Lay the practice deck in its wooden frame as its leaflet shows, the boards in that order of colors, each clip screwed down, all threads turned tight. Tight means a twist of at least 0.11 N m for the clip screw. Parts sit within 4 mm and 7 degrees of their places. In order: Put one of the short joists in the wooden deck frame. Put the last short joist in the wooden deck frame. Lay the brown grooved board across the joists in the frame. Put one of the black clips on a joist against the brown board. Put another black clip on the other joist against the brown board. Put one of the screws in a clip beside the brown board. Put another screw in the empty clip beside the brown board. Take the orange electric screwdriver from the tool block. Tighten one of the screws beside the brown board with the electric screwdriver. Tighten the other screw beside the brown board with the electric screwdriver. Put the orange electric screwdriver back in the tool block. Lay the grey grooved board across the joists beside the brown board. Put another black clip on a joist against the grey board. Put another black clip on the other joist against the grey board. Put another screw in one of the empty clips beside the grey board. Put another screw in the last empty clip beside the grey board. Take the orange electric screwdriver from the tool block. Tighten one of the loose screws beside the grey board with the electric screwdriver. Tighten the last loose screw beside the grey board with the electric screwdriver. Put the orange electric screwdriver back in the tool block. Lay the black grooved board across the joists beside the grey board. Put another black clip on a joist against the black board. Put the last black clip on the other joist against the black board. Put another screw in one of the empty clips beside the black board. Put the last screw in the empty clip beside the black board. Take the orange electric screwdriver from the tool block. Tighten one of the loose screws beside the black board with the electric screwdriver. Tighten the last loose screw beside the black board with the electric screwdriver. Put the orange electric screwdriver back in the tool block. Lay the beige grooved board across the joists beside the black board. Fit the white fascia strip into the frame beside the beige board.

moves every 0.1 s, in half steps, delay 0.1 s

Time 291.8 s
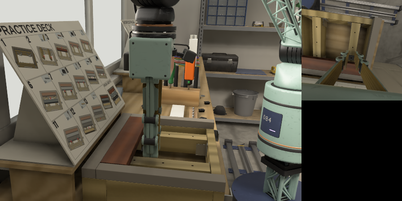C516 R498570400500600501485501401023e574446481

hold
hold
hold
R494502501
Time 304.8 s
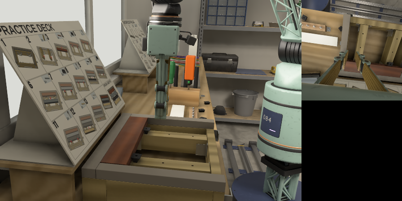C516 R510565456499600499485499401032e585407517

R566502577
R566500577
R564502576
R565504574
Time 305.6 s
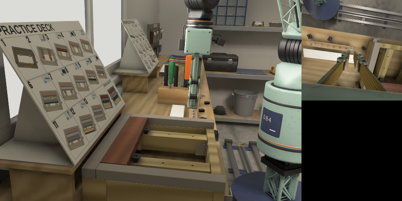C516 R537569488499600499485499401017e598393532

R517548522
R506532508
R502520500
R500514500
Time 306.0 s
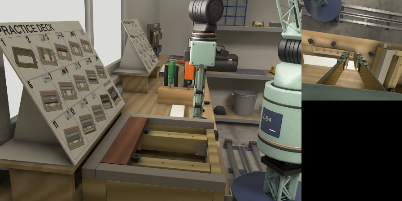C516 R541578492500600500485500401017e594396530

hold
hold
hold
hold
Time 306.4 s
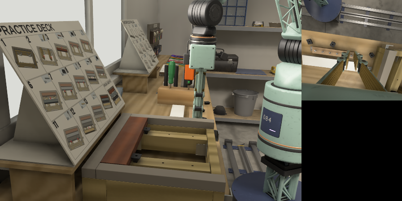C516 R541579492500600500485500401017e594396529

R500508500
R500518500
R498522500
R500520500
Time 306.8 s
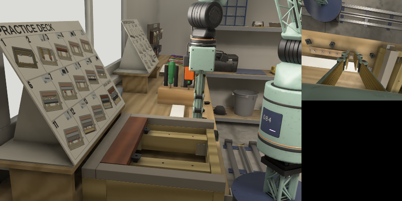C516 R540582492500600500485500401017e592398528

R500516500
R500510500
R500504500
hold
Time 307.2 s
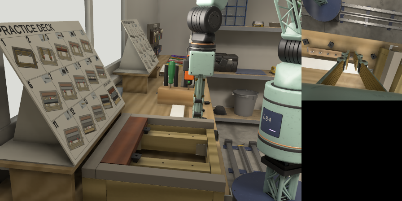C516 R541585492500600500485500401017e590399527

hold
R500500500500502500483
hold
R500500500500500500500
hold
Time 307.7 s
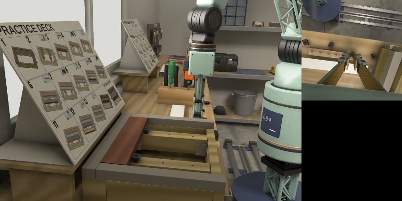C516 R541585492500600500485500401008e590399527

hold
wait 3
R498490500
R500480500
R500464500
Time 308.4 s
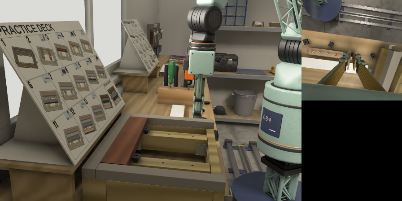C516 R541582492500600500485500401008e592398528

R500454500
R497444495
R491442484
R482438463
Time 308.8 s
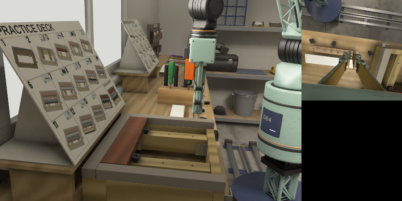C516 R540571491500600500485500401008e598393532

R468438441
R460450425
R456468416
R451486409
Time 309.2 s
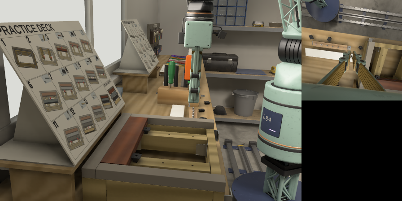C516 R532560476501600501485501401008e599394528

R448496404
R447504402
R449504402
R449502402
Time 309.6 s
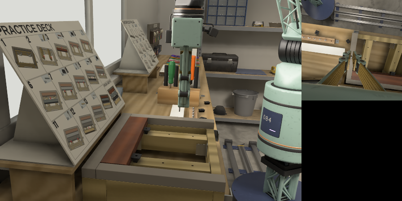C516 R519559452501600502485502401008e591404516

R449502402
R449504402
R449504402
R449502402
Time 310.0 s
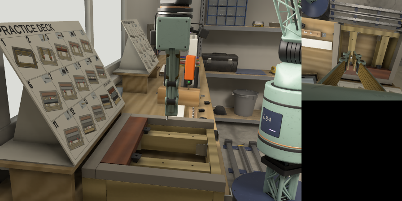C516 R510559434501600502485502401008e584417503

R446502403
R447504402
R451504402
R455508412
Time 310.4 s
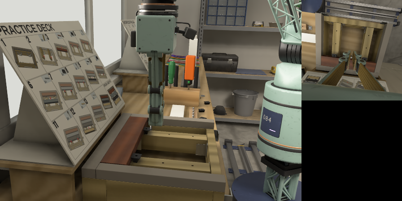C516 R498558411501600502485502401008e576434490

R458512423
R469520446
R483524467
R493522486
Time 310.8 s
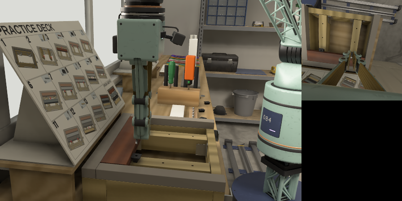C516 R492561401501600501485501401008e571448482

R499518496
R500510500
hold
hold
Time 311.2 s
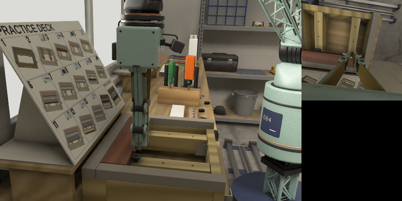C516 R492564401500600500485500401008e571448482

hold
R500502500
R500506500
R498510500
R499512498
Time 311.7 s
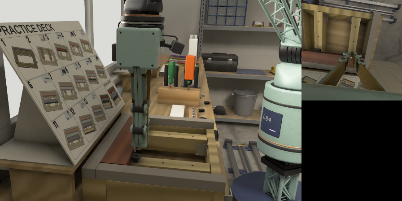C516 R492565401500600500485500401008e571449482

R500512498
R500512500
R500508500
R500506500
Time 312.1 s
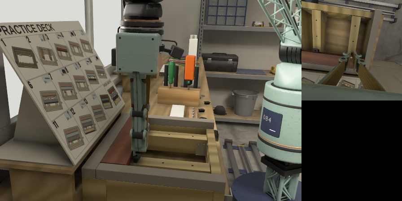C516 R492567400500600500485500401008e571449482

hold
hold
R502502500
R502498500
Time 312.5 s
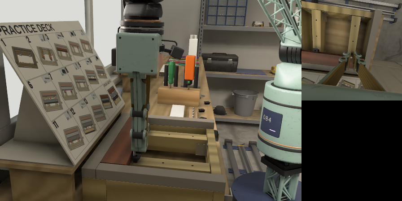C516 R492567400500600500485500401008e571449482

R500492502
R500484502
R500484500
R500490498
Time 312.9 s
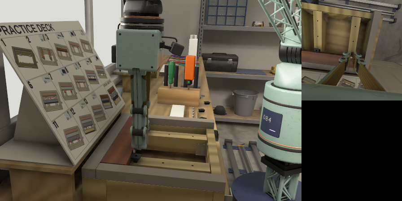C516 R492564401500600500485500401008e571448482

R500496500
R500498500
hold
hold
R500502500
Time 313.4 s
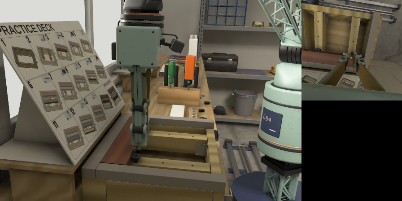C516 R492564401500600500485500401008e571448482

R500506500
R500510500
R500514500
R500512500
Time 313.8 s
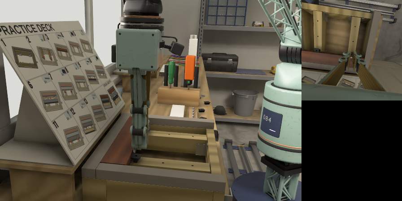C516 R492566401500600500485500401008e571449482

R500512500
hold
R500506500
hold
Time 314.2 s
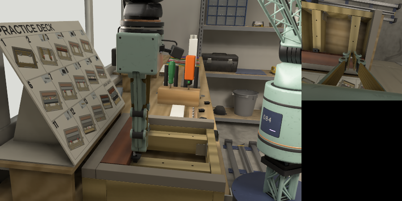C516 R492567401500600500485500401008e571449482

hold
hold
R500502500
R500498500
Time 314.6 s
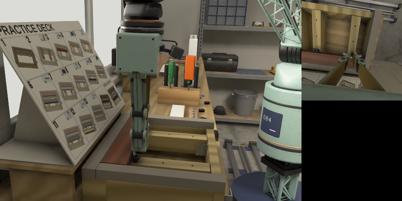C516 R492567400500600500485500401008e571449482

R500492500
R500484500
R500484500
R500490500
